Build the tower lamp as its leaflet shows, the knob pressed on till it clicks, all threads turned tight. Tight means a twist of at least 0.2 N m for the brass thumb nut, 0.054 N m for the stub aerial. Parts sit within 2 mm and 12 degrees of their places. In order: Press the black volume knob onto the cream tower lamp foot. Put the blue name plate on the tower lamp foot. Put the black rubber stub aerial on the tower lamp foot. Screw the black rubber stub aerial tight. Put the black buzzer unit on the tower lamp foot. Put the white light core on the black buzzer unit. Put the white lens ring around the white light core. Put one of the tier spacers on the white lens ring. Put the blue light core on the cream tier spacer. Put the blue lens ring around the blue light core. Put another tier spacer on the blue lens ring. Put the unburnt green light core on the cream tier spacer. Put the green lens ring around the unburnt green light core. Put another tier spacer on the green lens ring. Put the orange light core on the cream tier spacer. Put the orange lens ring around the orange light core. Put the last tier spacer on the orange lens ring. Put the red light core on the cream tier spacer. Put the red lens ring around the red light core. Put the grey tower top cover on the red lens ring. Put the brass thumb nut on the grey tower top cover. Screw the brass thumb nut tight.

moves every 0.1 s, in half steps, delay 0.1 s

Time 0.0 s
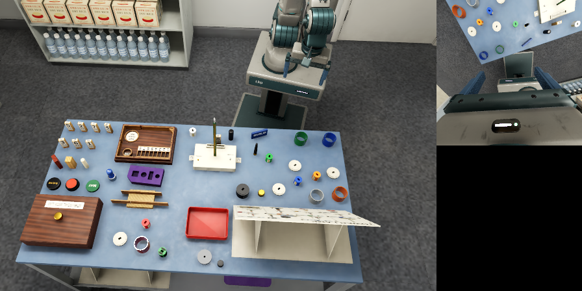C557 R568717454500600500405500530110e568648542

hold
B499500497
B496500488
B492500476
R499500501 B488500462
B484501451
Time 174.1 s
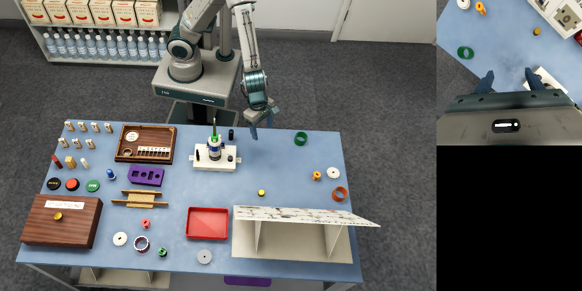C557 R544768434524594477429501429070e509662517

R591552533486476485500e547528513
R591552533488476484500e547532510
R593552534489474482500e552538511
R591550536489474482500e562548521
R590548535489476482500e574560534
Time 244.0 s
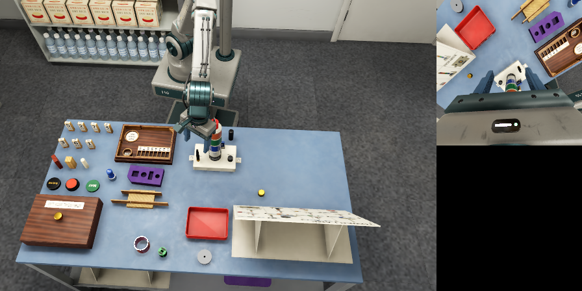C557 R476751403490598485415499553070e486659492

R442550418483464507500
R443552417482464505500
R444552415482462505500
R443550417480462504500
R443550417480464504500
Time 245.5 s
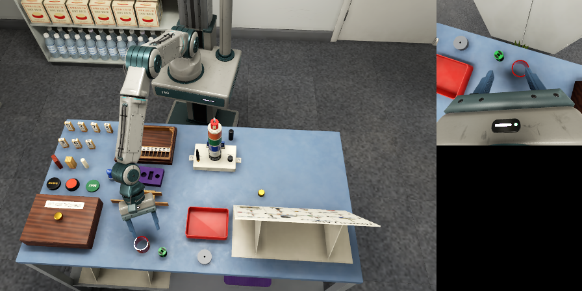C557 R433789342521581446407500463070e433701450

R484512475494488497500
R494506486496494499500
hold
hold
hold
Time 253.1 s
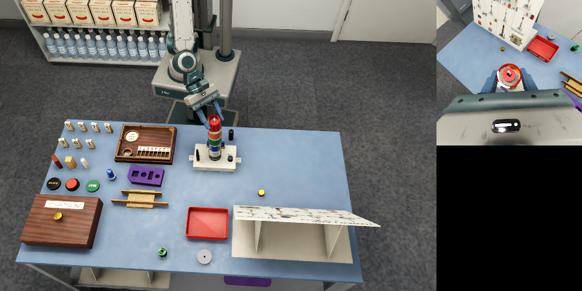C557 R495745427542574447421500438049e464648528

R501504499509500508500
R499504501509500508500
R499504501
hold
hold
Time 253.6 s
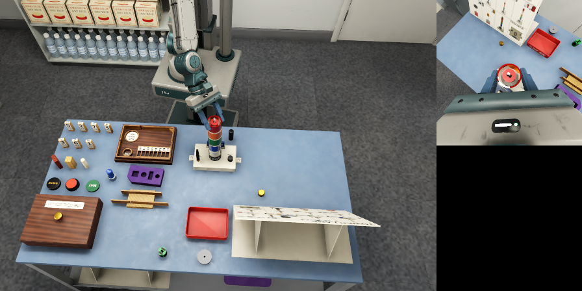C557 R495745427538579451421500438049e464648526

R500502500500500500512
hold
hold
hold
R500492500
R500480500
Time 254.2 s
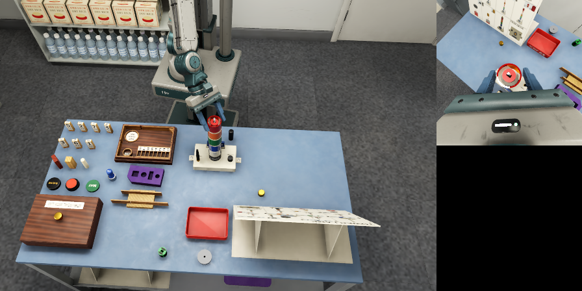C557 R495746427538579451421500438061e464648527

R500464500
R500446497
R498448487500500500509
R497468470500502500500
R495498445
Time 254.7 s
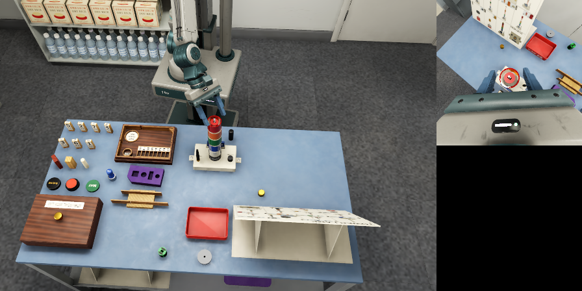C557 R495735426538579451421500438070e465648531

R494522422500504500500
R493538408500506500500
R492544401500506500500
R492548401500506500500
R492552401
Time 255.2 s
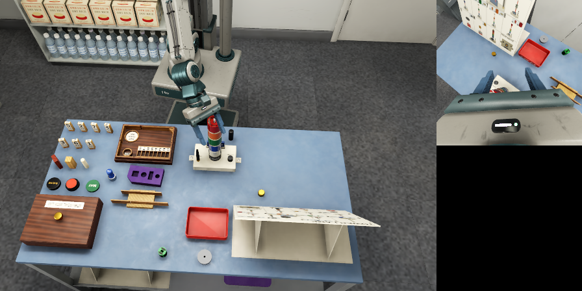C557 R493742404536579450419500442070e457651505

R493554403499506499500
R492556404499506499500
R492558407500506500500
R492560407499506501500
R492562407497506500500
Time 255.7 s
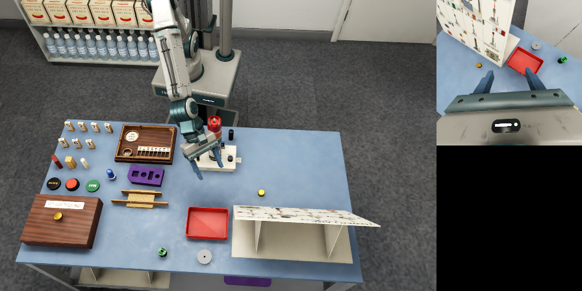C557 R490757380534579449416501445070e454663479

R493564408497506500500
R492566410500506500500
R494566411500506500500
R492566410499506499500
R491564408497506500500
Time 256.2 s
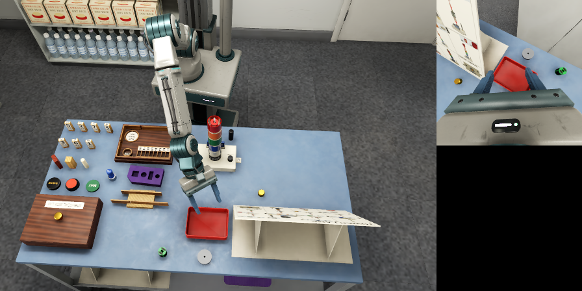C557 R488774356531579448414501450070e456681458

R492564410499506501500
R494564411499506501500
R495560418
R495552428499504499500
R494538447
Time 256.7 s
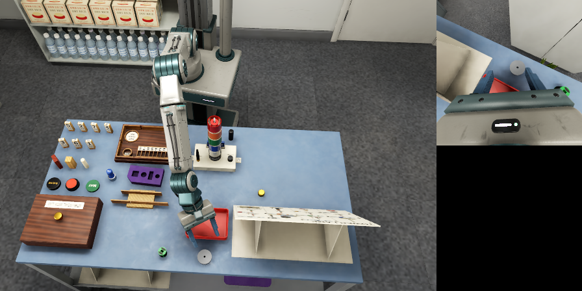C557 R487790334529579446412500453070e460705443

R497524465
R499512480499502501500
R500504492
hold
hold
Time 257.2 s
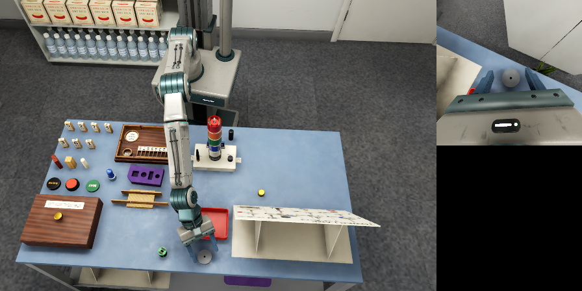C557 R486795328528579445411500455070e462713440

hold
hold
R500510500
R499524499
R497538500
R497542500
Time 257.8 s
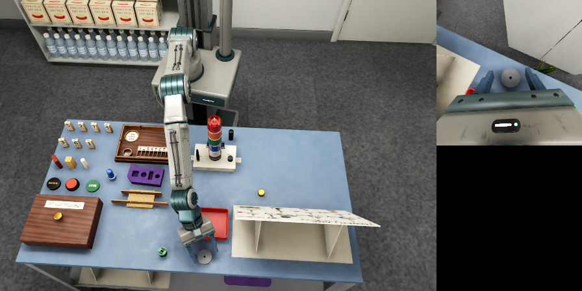C557 R486799328528579445411500455070e462715439

R499536501
R500526500
R500512500
R500506500
hold
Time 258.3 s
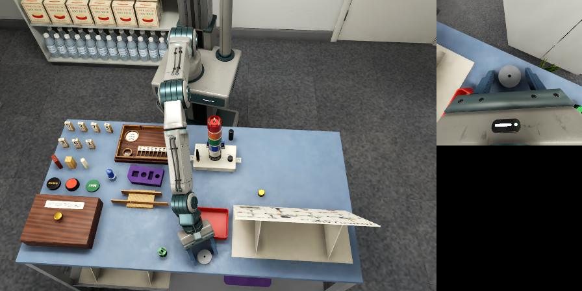C557 R485805328528579445411500455070e461719438

R500500500499500499460
R500500500499500499460
R500500500500500500460
hold
R500500500
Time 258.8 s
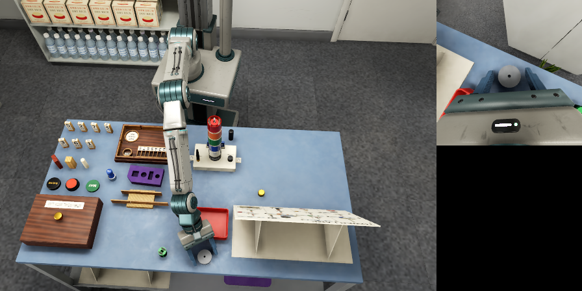C557 R486805328528579445411500455070e461719438

hold
R500500500500500500460
R500500500500500500490
R500500500500500500490
R500500500500500500490
hold
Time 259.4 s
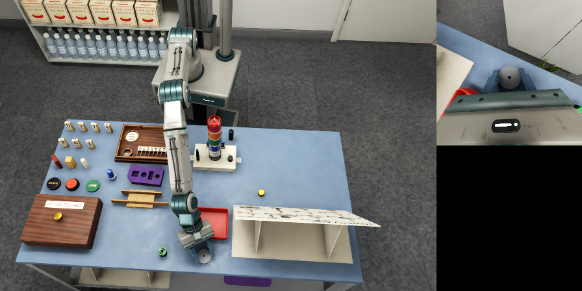C557 R486805328528579445411500455045e461719438

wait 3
R500486500
R500470503
R499446516
R502430534
R503422559
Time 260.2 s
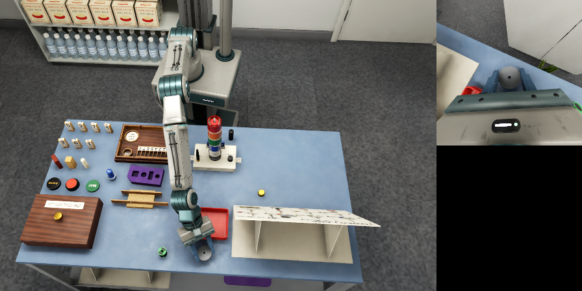C557 R486796331528579445411500455045e460710441

R506426580
R506432589
R506432589
R508432590
R507432592
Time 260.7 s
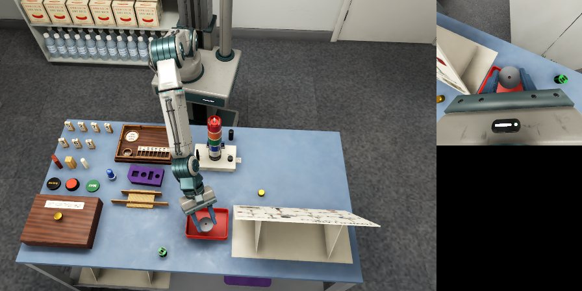C557 R488778352528578445411499455045e457683457

R507432592
R508432590
R508432590501498499500
R508432590e508434587
R506432589e514440593
